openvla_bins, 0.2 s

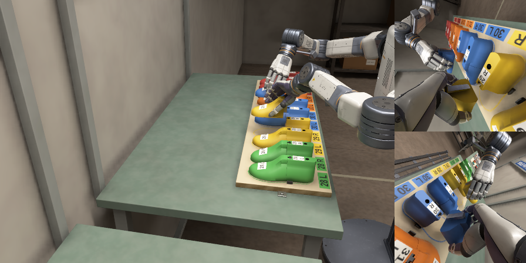R 313 -167 1397, -32 80 50, -23 45 -86, 68, tips 15 7 125, 21 90 125, 4 90 126, -13 83 121, -27 85 110. L 268 -79 1230, -61 63 47, -22 44 -87, 65, tips 15 -9 125, 21 -90 125, 4 -87 125, -12 -82 122, -28 -84 109. Base. Camera 585, -2 -89 -45

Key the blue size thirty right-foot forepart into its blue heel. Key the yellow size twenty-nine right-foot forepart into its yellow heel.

130 138 127 128 127 128 140 128 128 128 128 128 128 128 128 128 128 128 128 128 128 128 132 135 131 128 128 128 135 128 128 128 128 128 128 128 128 128 128 128 128 128 128 128 128 128 128
